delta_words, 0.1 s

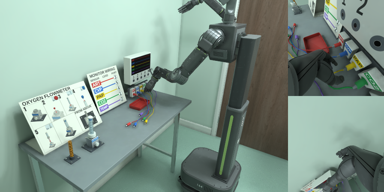R 326 26 1950, -78 34 -53, -40 40 83, 81, tips 13 -10 103, 18 89 104, 3 90 105, -11 90 102, -24 88 86. L 32 666 1662, -18 80 57, 57 -39 72, 21, tips 13 -16 104, 13 -63 105, 5 -36 62, -8 -34 55, -18 -33 50. Base. Camera 736, 1 40 92, 100 -1 0

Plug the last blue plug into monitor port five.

R right 1 up 1 near 1 tipaway 0 L right 14 up 43 near 22 tipnear 1 cw 4 tipleft 5 close 1t500500500i500500500m500499500r500500500l500500500
